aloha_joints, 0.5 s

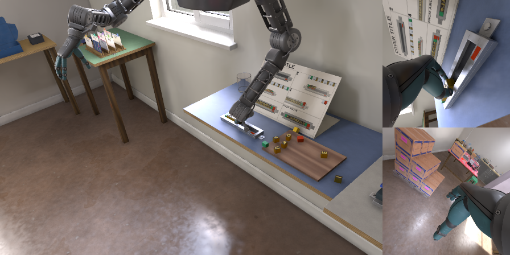R joints 37 46 -37 108 36 -78 39, 583 -254 430, 0 0 -100, 100 0 0, 96, tips 15 -12 123, 21 106 124, 4 106 125, -13 107 122. L joints -29 14 -14 83 43 -94 158, 41 156 24, -12 -66 -74, 98 -18 0, 16, tips 15 -26 124, 15 -68 125, 7 -45 63, -10 -42 56. Torso joints 667. Base. Camera 1063 957 891, -54 -63 -56, -68 72 -14
[-0.501, 0.242, -0.242, 1.452, 0.742, -1.646, 2.765, 0.16, 0.015, -0.026, 0.124, 0.015, -0.068, 0.125, 0.007, -0.045, 0.063, -0.010, -0.042, 0.056, 0.650, 0.811, -0.653, 1.886, 0.631, -1.368, 0.689, 1.00, 0.015, -0.012, 0.123, 0.021, 0.106, 0.124, 0.004, 0.106, 0.125, -0.013, 0.107, 0.122, 0.667, 0.000, 0.000, 0.000]

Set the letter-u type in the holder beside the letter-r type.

[-0.522, 0.255, -0.243, 1.514, 0.737, -1.679, 2.789, 0.20, 0.015, -0.023, 0.124, 0.015, -0.070, 0.125, 0.006, -0.044, 0.071, -0.010, -0.040, 0.065, 0.650, 0.811, -0.653, 1.886, 0.631, -1.368, 0.689, 1.00, 0.015, -0.012, 0.123, 0.021, 0.106, 0.124, 0.004, 0.106, 0.125, -0.013, 0.107, 0.122, 0.667, 0.000, 0.000, 0.000]
